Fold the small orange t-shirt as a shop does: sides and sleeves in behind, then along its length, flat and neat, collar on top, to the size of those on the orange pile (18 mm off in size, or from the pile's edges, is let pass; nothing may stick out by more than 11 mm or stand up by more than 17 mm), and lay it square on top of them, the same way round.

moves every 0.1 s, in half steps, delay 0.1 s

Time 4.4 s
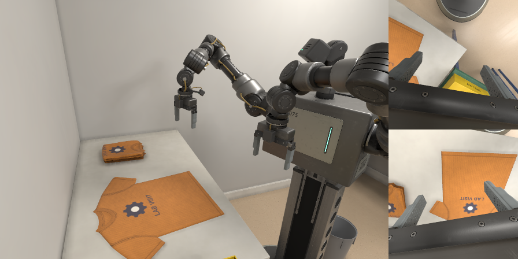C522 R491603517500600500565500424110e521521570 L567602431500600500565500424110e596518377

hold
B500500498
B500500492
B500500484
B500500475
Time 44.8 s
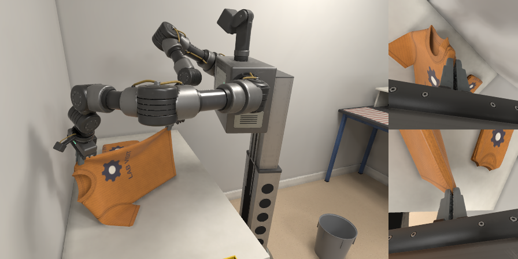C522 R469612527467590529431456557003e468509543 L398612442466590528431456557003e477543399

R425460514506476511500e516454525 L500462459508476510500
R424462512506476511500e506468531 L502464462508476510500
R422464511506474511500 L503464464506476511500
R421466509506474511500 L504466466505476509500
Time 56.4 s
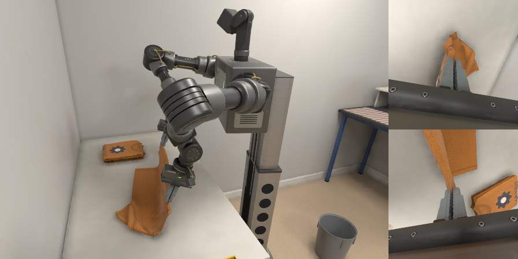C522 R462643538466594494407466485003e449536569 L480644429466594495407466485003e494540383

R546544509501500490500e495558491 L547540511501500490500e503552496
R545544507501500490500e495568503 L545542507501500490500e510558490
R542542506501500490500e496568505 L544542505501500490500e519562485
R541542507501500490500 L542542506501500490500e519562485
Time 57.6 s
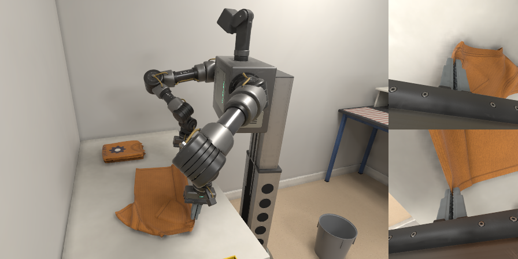C522 R486667543484599497403483484003e450566567 L504667433483599497403483485003e504571378

R529528507502500495500 L531526506502500495500
R529524507502500495500 L529524507502500495500
R530522504502500495500 L528522505502498495500e521526497
R528520505502500495500 L527520503502500495500e528526496
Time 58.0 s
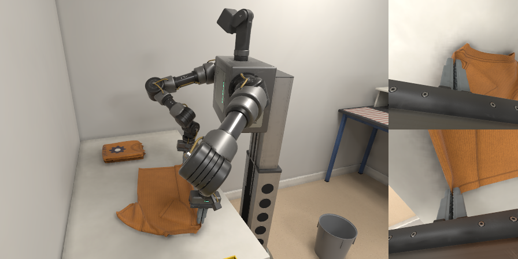C522 R492673544488599498402488484003e451576569 L510673434487599498402487484003e508577377

R525520504502500495500 L527518503502500495500e528524496
R523516504500500496500 L523516504502500495500
R515510503 L515512503
R508504502499500498500
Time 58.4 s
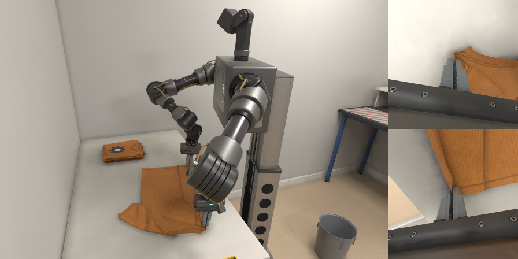C522 R497676544491600499402491484003e453581569 L515677435491600498402491484003e512581377

hold
R500500500
L500500500
R500500500500500500510 L501500502500500500510
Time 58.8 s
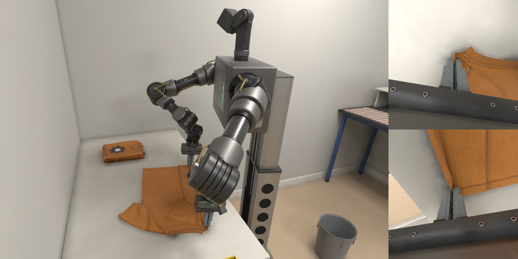C522 R498677545492600499402492484003e453581570 L515677435491600499402491484003e513582376

R502502499500500500507 L504500503500500500507
R504502500500500500515 L507500505499500498512
R507502501501500497500 L509500504500500496500
R510500501502500495512 L508498502502500495512
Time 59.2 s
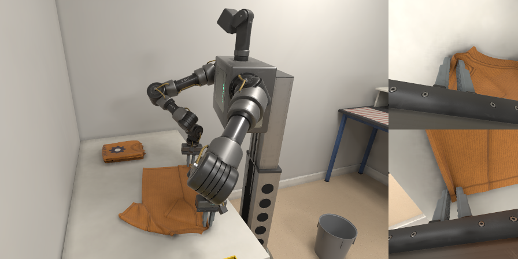C522 R498677544492600499402492484013e453582569 L516677436492600498402492484018e512582377

R510498501502500492500 L510498501501500493500
R510496501501500490508 L508496502501500490506
R507494501501500490500 L508496502501500490500
R504492503501500490500 L503492501501500490500
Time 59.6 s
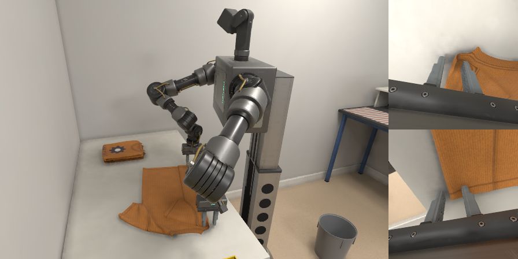C522 R500677545497600500401497483032e453582571 L518677436497600499401497484032e510582378

R503486501501500490500 L503486501501500490500
R500478500501500490500 L500476500501500490500
R498474501501500490500 L497468499501500490500
R496472500501500493500 L489464501502500492503
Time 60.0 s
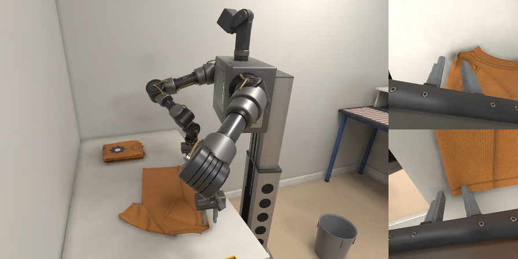C522 R500674545504600501401504483032e451579574 L518673436504600500401504484032e507579379

R490470499 L478464505500500496500
R480470497 L465468508
R470474496 L453472510
R463478495 L445478512
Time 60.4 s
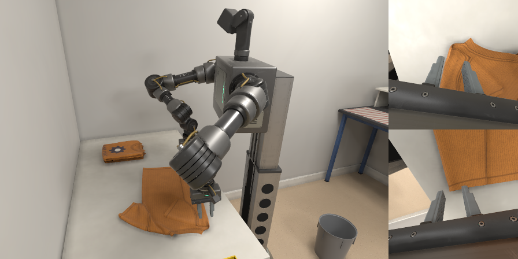C522 R498668544506600501402506484032e449573576 L514667437506600501402506484035e501574380

R458480494 L434482513501500502500
R452482492501500502500 L430484514e465470519
R447486490499500503500 L425484514499500503500
R444488490 L423486513
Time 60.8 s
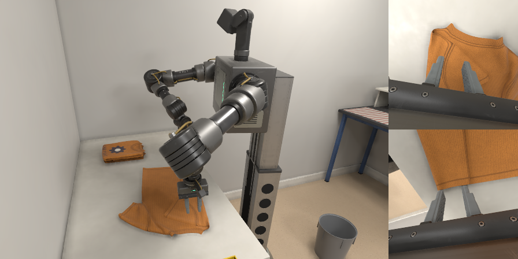C522 R489664543505600501402506483032e448567580 L501663440506600501401506484035e495568383

R441488492 L420492512499500503500
R441488492499500503500 L415494512
R438492491e498476513 L414498513
R437494489e498474508 L413498512499500503500
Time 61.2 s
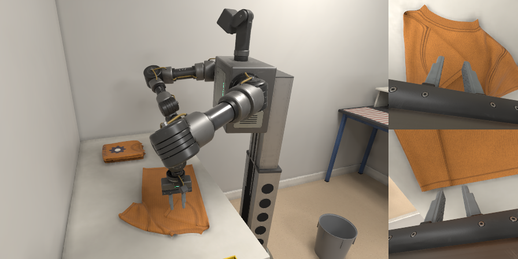C522 R477662541504600501401504484032e447562585 L485661442505600500401505484035e488564388

R438496491501500502500e498480508 L414498513
R438496491499500503500 L414496513
R438496491 L414496513499500503500
R440498490499500503500 L415496512e468486533
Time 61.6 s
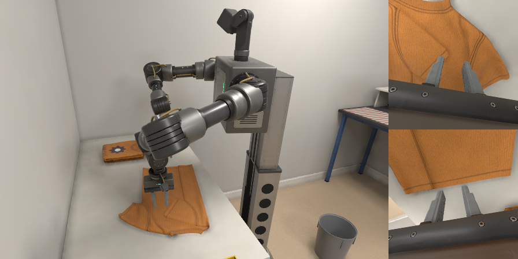C522 R465661539503600501401503483032e446558586 L468661445504600500401504484035e482562393

R442498491 L420498512
R445498491 L422498511499500503500
R445496491499500503500 L427498508
R450496491 L430496509500500504500
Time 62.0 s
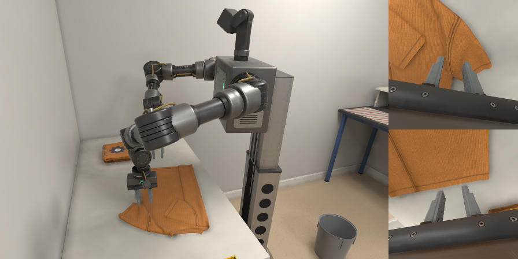C522 R454661538502600501401502484032e446556587 L452661447503600500401502484035e476561401

R452496492 L432496510
R457498492 L439498509
R458498494499500503500 L443498509
R463498495 L449498507
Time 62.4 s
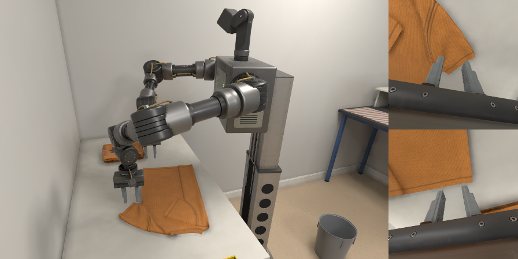C522 R444660536501600500401501484032e446555586 L439660449501600500401501484035e472560407

R468498495 L455498506
R475498496 L466498505499500503500
L481500503
hold
